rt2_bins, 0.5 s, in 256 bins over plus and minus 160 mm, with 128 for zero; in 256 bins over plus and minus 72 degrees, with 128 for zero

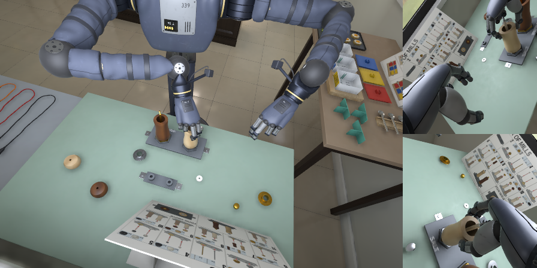R 438 61 127, -1 1 -100, 94 35 0, 44, tips 15 17 124, 24 75 125, 6 76 125, -10 43 56, -22 41 51. L 472 298 193, 0 0 -100, -64 77 0, 66, tips 15 -6 124, 24 -87 125, 7 -87 126, -10 -40 66, -21 -39 60. Base. Camera 847 41 711, -55 8 -83, 1 100 9

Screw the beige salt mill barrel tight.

0 128 128 128 128 128 76 178 128 128 128 128 128 128 128 128 128 128 128 128 128 128 128 128 128 128 128 128 128 81 128 128 128 128 128 128 128 128 128 128 128 128 128 128 128 128 128 128
